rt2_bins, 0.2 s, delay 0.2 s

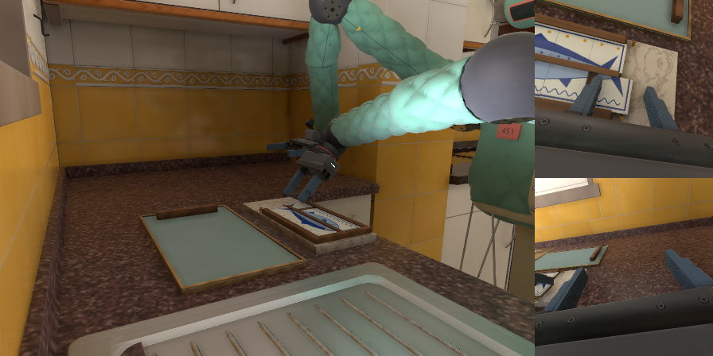R 586 -507 1040, 99 12 -1, 12 -99 7, 110. L 678 -238 962, 68 3 -73, 5 -100 0, 60. Camera 1121 553 1189, -41 -89 -20, -91 42 0

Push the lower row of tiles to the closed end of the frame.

0 128 128 128 128 128 128 0 129 114 124 128 128 128 118
